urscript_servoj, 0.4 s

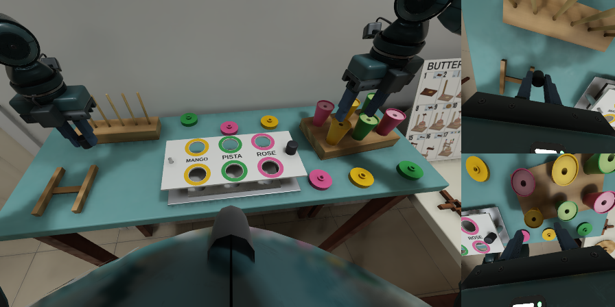R joints 101 56 -90 101 98 -97 34, 459 -271 137, 0 0 -100, 22 -98 0, 62. L joints 110 67 -109 110 97 -88 48, 420 327 90, 0 1 -100, 13 -99 -1, 23. Torso joints 355. Base. Head 0 50. Camera 106 0 418, 64 0 -77, 0 -100 0
servoj([1.7589, 0.9690, -1.5789, 1.7697, 1.7038, -1.6905, 0.5878]) # right
rq_move(111) # right
servoj([1.9185, 1.1718, -1.8980, 1.9131, 1.6916, -1.5292, 0.8432]) # left
rq_move(202) # left
set_torso([0.355])
set_base([0.000, 0.000, 0.0000])
set_head([0.0017, 0.8726])

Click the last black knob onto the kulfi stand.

servoj([1.7251, 0.9298, -1.5877, 1.7438, 1.6748, -1.6506, 0.5868]) # right
servoj([1.9528, 0.9768, -1.8549, 2.0395, 1.7795, -1.5143, 1.1521]) # left
rq_move(254) # left
set_base([0.000, 0.000, 0.0001])
